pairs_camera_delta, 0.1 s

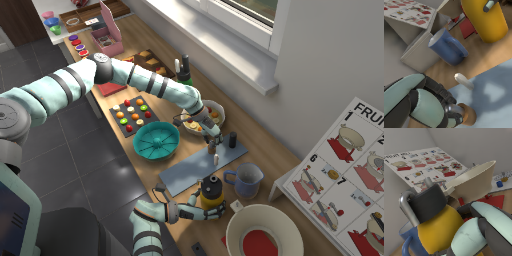R 62 204 740, 67 -42 62, 74 48 -48, 60, tips 13 4 104, 17 76 105, 3 78 105. L 74 56 912, 8 65 76, -84 -37 40, 14, tips 13 -22 105, 17 -50 106, 3 -48 106. Base. Camera 1594, -7 -65 -76

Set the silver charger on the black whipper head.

R: position x=+0 y=+0 z=+0 grip=-15 thumb thumb_x=+2 thumb_y=+42 thumb_z=-10 index index_x=+0 index_y=-28 index_z=-3 middle middle_x=+0 middle_y=-15 middle_z=-1 | L: position x=+0 y=+0 z=+1 grip=-14 thumb thumb_x=+1 thumb_y=-10 thumb_z=-2 index index_x=+0 index_y=+6 index_z=-2 middle middle_x=+0 middle_y=+1 middle_z=-1 | base forward=+0 left=+0 turn_left=+0.0
